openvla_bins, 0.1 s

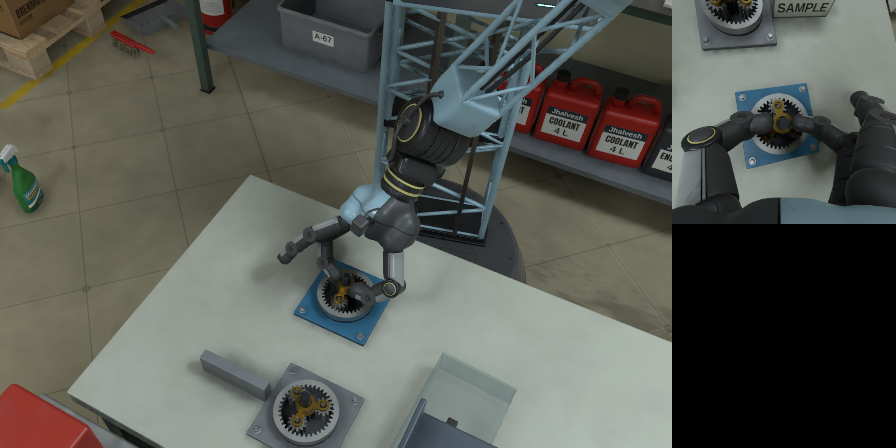R 11 95 1032, -44 80 40, -76 -57 32, 20, tips 0 -25 157, 30 95 176, 0 19 161, -30 108 170. Camera 903, 0 -64 -77

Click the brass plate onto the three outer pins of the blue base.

128 129 128 128 128 128 9 128 128 128 128 128 128 128 128 128 128 128 128
